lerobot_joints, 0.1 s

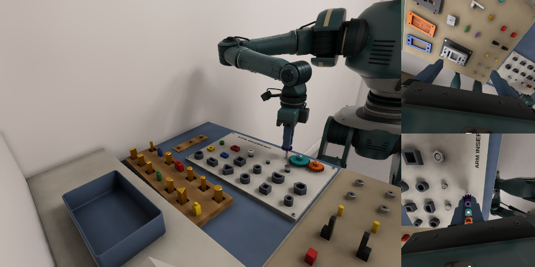R joints 82 68 -94 133 -101 84 -23, 326 -246 71, 0 -1 -100, -100 2 0, 15. L joints 107 22 -90 74 -76 100 -126, 523 98 271, 0 0 -100, 0 -100 0, 110. Torso joints 412. Base. Camera 959 -111 420, -72 -53 -44, -56 83 -8
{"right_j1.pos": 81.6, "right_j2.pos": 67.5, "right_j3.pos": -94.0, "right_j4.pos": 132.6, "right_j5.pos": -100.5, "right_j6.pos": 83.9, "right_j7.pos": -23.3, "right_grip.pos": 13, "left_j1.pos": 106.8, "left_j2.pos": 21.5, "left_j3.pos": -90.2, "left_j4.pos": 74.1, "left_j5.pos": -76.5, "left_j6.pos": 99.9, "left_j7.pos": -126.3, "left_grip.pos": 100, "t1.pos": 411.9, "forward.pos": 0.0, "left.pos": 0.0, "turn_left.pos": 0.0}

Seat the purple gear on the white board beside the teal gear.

{"right_j1.pos": 81.0, "right_j2.pos": 67.4, "right_j3.pos": -94.4, "right_j4.pos": 132.4, "right_j5.pos": -101.4, "right_j6.pos": 83.3, "right_j7.pos": -24.4, "right_grip.pos": 7, "left_j1.pos": 106.8, "left_j2.pos": 21.5, "left_j3.pos": -90.2, "left_j4.pos": 74.1, "left_j5.pos": -76.5, "left_j6.pos": 99.9, "left_j7.pos": -126.3, "left_grip.pos": 100, "t1.pos": 411.9, "forward.pos": -0.2, "left.pos": 0.0, "turn_left.pos": 0.0}
